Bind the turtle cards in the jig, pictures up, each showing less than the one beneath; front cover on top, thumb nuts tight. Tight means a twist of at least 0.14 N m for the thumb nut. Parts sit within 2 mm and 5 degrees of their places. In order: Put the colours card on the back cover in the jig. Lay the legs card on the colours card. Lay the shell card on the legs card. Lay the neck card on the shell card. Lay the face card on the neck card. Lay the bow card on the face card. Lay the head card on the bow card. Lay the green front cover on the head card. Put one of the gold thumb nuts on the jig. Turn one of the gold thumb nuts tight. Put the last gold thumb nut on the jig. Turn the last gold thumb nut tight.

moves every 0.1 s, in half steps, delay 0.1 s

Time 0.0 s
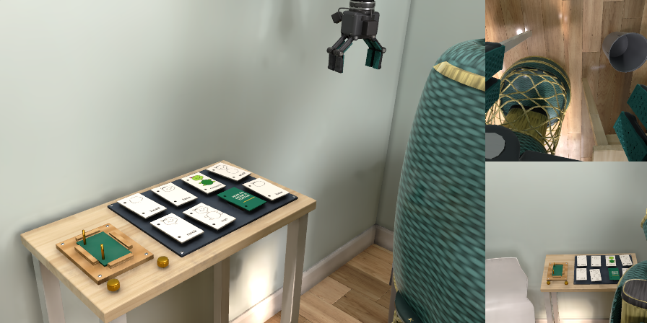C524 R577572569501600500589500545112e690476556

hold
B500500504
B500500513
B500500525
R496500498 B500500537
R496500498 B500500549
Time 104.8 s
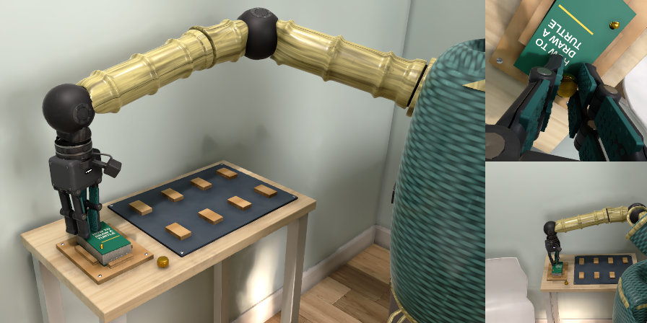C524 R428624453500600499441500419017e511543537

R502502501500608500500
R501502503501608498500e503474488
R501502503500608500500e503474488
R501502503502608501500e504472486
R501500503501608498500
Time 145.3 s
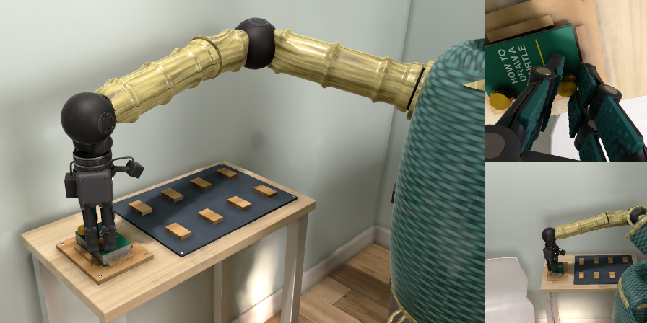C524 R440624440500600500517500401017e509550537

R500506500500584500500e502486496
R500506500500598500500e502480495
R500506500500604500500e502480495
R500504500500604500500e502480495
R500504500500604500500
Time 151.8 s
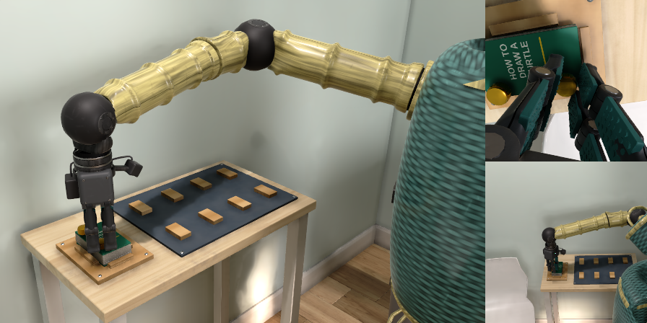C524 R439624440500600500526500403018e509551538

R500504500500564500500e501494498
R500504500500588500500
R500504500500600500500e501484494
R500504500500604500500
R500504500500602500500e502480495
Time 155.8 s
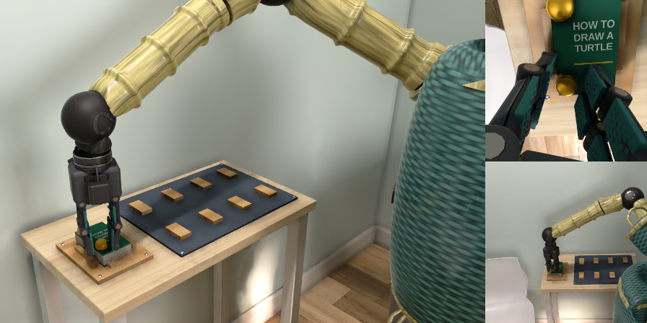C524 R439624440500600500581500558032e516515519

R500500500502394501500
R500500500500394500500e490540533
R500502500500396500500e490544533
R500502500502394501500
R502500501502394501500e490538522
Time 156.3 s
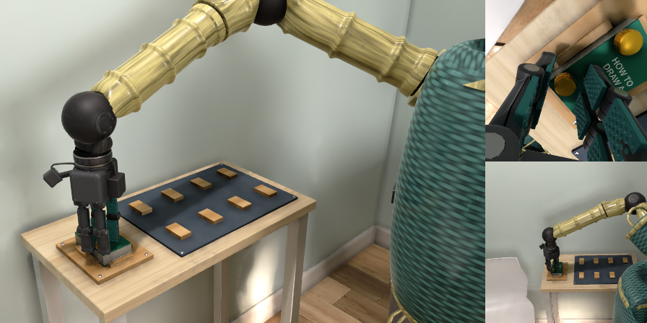C524 R439624441499600500495500600032e513526527

R503498499501394498500
R500502500501394498500e491542520
R498502499500394500500
R500502500500394500500e494534517
R502500501500394500500e495532515
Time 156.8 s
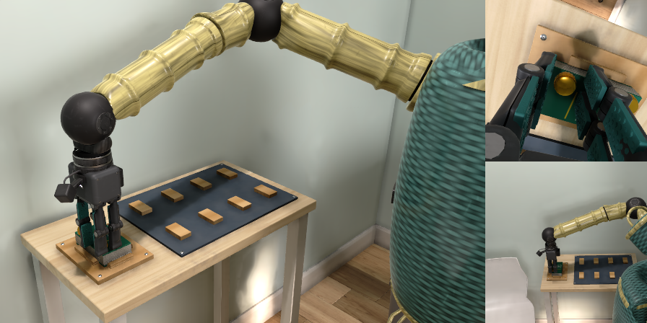C524 R439624440500600500413500549032e511536533

R500500500500394500500e496530514
R501500498502394501500e495530511
R501500498502394501500
R501502498500394500500e496528509
R500500500500398500500e496530509
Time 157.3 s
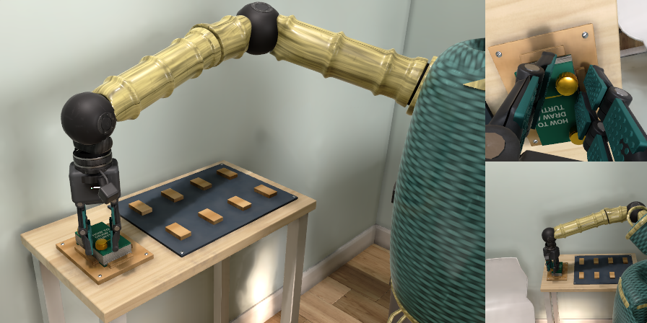C524 R439624440500600500411500453032e510543535

R502500501500400500500
R500500500500400500500e499522508
R500500500500398500500e497526507
R500502500500398500500e499524508
R500500500500400500500
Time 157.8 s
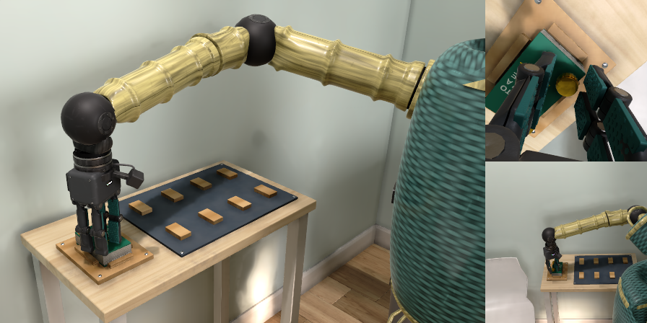C524 R439624441500600500478500403032e510549537

R501500498500412500500e497516501
R500500500502430501477
R500500500500468500500
R501498498500506500500e501502503
R500502500500528500500e498504499
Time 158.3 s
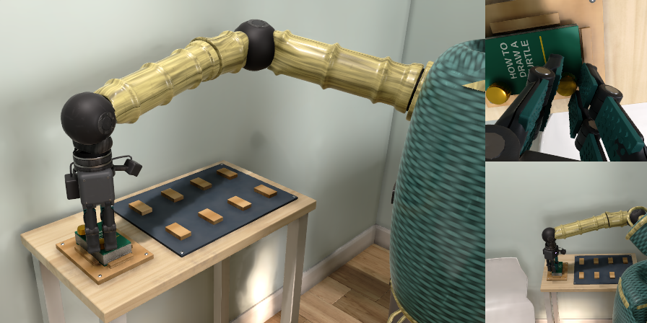C524 R440624440500600500532500405017e509552538

R500504500500540500500
R500504500500562500500e500490496
R500504500500586500500e502486496
R500504500500600500500e502484496
R500504500500602500500
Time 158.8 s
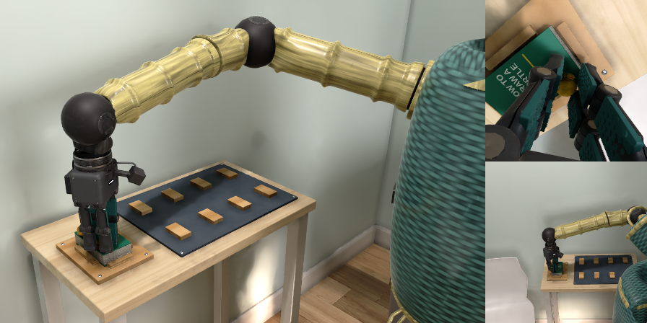C524 R440624440500600500477500403017e509550537

R500504500500604500500e504476495
R500504500500602500500e502482495
R500504500500602500500e502482495
R500504500500602500500
R500502500500600500500e504474491
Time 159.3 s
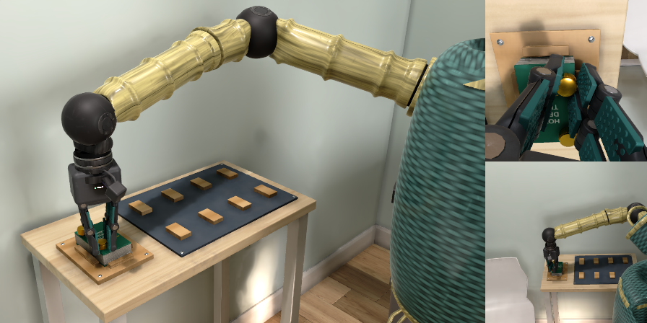C524 R440624440500600500404500472017e510542535

R500502500500602500500e504476491
R500502500500602500500e504476491
R500502500500602500500
R500502500500602500500e504472486
R500502500500602500500
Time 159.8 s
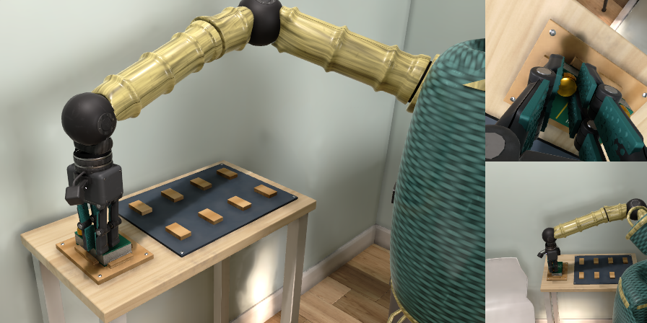C524 R440624440500600500422500563017e511535532

R500502500500602500500e506468483
R500502500500600500500
R500502500500602500500e506468481
R500502500500602500500
R500502500500602500500e506466477
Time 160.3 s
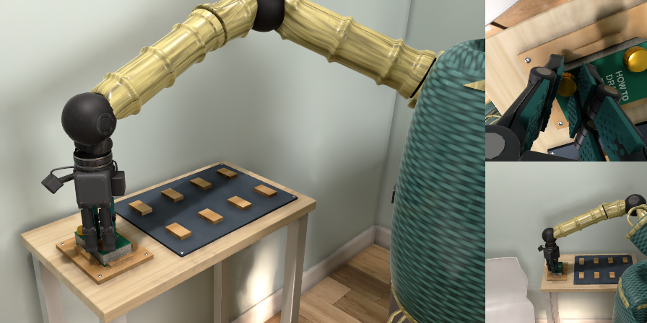C524 R440624440500600500506500600017e513526527

R500500500500602500500
R498500499500602500500e509462471
R500500500500600500500
R500500500500588500500e509468471
R500500500500572500500
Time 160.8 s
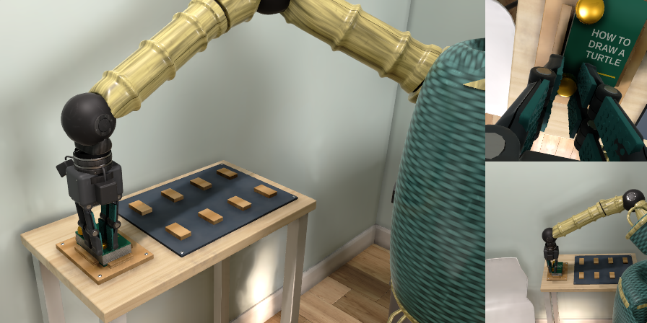C524 R439624440500600500583500556017e516516519

R500500500500544500500
hold
hold
R500500500500502500519
hold
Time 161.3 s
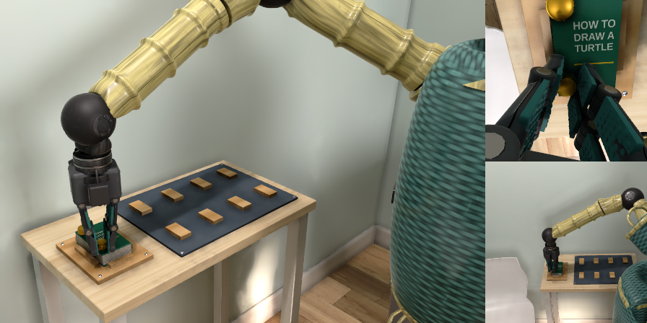C524 R439624440500600500592500540020e516514517

hold
hold
R500498500
R500492500
R500482500
R503464499e508486506
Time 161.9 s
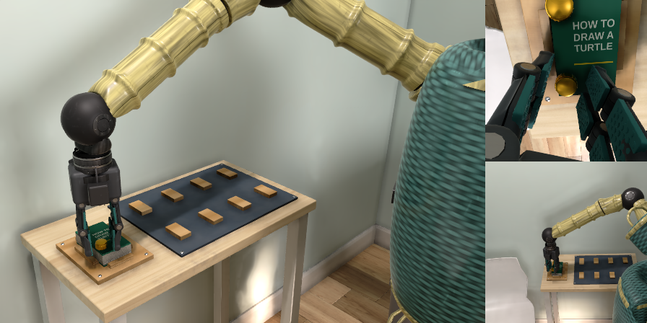C524 R439623441500600500592500539036e517513517

R503448499500500500540e514480508
R509436500500500500540e521470507
R518430499500500500540e526460510
R538432498500500500530e533454515
R554438496e538450517
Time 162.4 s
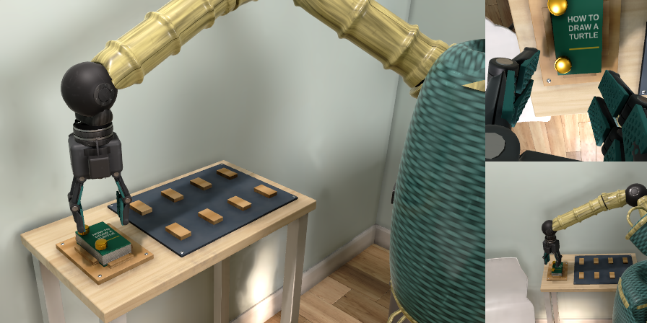C524 R442610440500600500592500539074e521506519

R568446496e542450519
R572450497e544452520
R567460498e540458518
R556468497e533468515
R539478496e522478510
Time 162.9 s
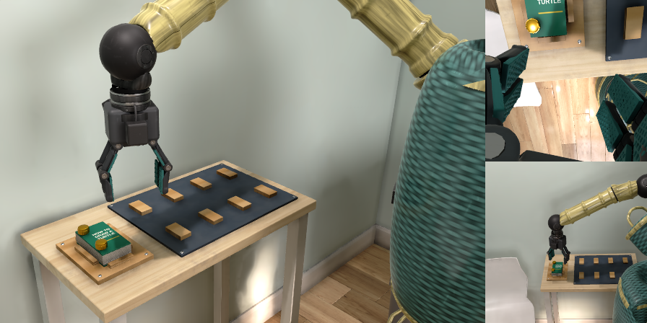C524 R460594440499600500592501539080e534491525

R523486497e511488505
R511494501e505496502
hold
R500500500
hold
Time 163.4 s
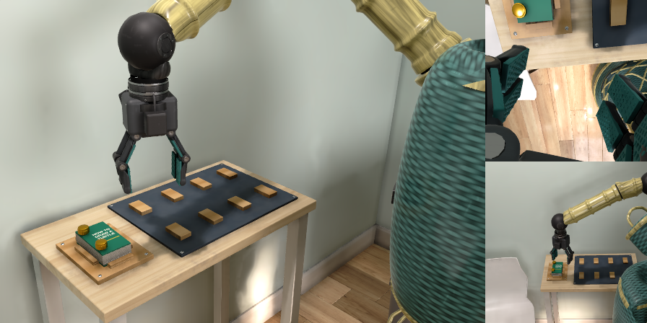C524 R465592440500600500592500539080e536489526

hold
hold
hold
hold
hold
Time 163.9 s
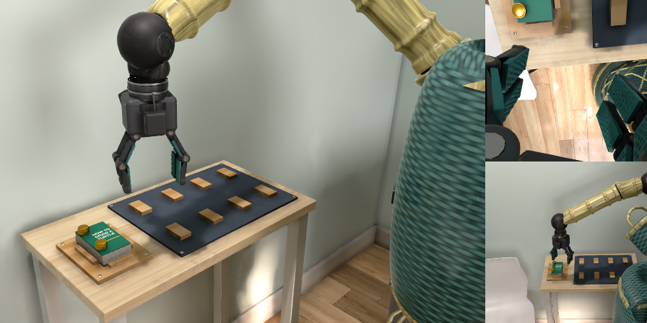C524 R465592440500600500592500539080e536489526

hold
hold
hold
hold
hold
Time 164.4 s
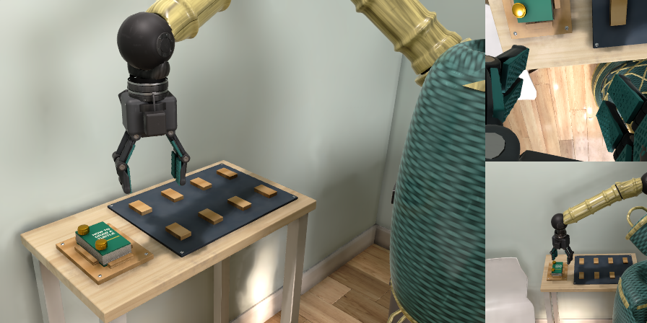C524 R465592440500600500592500539080e536489526

done
